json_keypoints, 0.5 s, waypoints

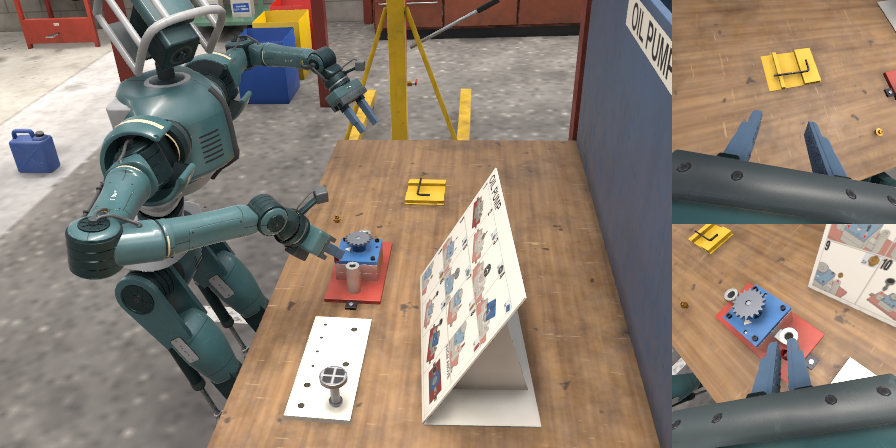R 422 -229 986, 45 54 -71, 77 -64 0, 9. L 413 346 1019, 59 -28 -76, -43 -90 -1, 51. Base. Camera 679 -1374 1743, -18 84 -51, 98 17 -8
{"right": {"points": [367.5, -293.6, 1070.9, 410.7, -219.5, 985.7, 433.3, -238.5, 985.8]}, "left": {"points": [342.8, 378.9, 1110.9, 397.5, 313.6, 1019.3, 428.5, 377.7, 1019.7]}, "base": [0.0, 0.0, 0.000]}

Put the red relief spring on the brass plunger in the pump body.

{"right": {"points": [393.9, -271.1, 1061.8, 440.7, -200.0, 976.6, 456.2, -213.1, 976.6]}, "base": [0.2, 0.1, 0.000]}
